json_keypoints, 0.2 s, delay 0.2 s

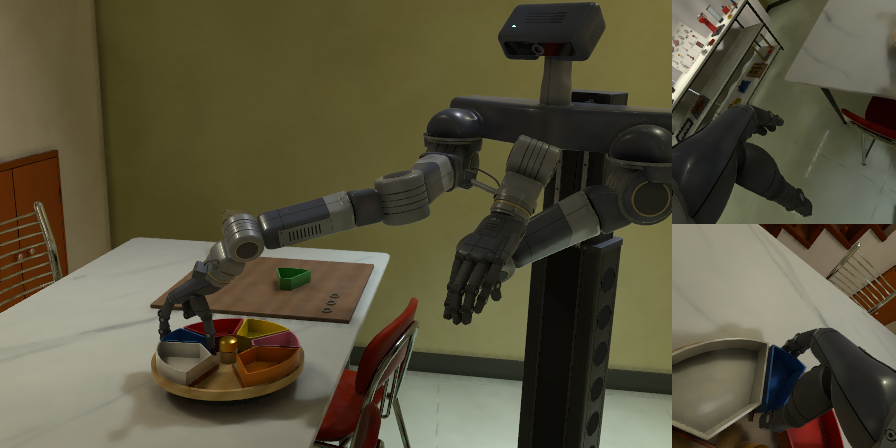R 669 -378 76, 1 0 -100, 39 -92 1, 84, tips 15 -2 125, 24 97 126, 6 97 125, -10 43 55, -22 41 51. L 493 145 243, 0 0 -100, -100 -1 0, 96, tips 15 12 123, 21 -106 124, 4 -106 125, -12 -107 122, -28 -104 102. Base. Camera 1372 729 627, -68 -69 -25, -71 70 1
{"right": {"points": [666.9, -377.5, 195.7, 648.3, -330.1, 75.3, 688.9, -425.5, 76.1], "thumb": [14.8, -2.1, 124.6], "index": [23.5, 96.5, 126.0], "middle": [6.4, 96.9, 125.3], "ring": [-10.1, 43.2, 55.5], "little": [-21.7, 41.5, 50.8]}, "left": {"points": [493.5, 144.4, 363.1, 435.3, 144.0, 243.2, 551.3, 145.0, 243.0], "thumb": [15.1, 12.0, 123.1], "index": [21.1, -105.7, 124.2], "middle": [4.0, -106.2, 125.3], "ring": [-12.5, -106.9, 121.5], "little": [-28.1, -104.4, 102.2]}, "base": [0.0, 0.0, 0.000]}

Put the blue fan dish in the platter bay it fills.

{"right": {"points": [666.8, -377.5, 195.7, 647.0, -327.3, 75.3, 690.1, -428.5, 76.2], "thumb": [14.7, -6.6, 124.7], "index": [23.6, 98.1, 126.0], "middle": [6.4, 101.3, 125.2], "ring": [-10.2, 43.6, 55.2], "little": [-21.3, 41.5, 50.9]}, "left": {"points": [493.4, 144.4, 363.1, 435.2, 144.1, 243.2, 551.2, 145.0, 243.0]}, "base": [0.2, 0.0, 0.000]}
